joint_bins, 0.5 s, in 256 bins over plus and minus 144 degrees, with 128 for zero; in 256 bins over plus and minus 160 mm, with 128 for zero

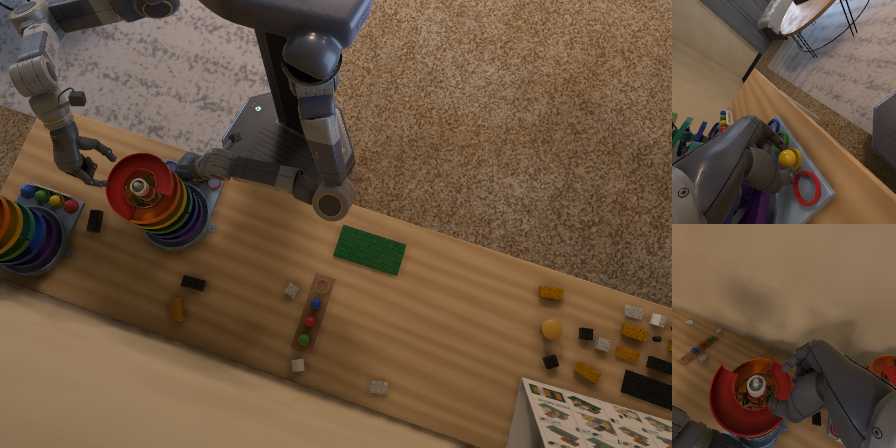R joints 46 81 -57 102 84 -80 45, 487 -92 1103, -14 44 -88, 96 27 -2, 27, tips 15 18 124, 15 76 126, 6 43 74, -10 40 66, -21 39 59. L joints 36 52 -110 102 49 -45 -18, 345 -40 756, 17 0 -98, 0 100 0, 14, tips 15 -28 124, 15 -68 125, 7 -45 63, -10 -42 56, -22 -41 51. Torso joints 548. Base. Camera 558 540 2250, -18 -11 -98, -50 87 0

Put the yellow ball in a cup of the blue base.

128 128 128 128 128 128 128 72 128 128 128 128 128 128 128 128 128 128 128 128 128 128 128 128 128 128 128 128 128 128 57 127 142 130 127 114 130 128 128 128 128 128 128 128 128 128 128 128 128 128
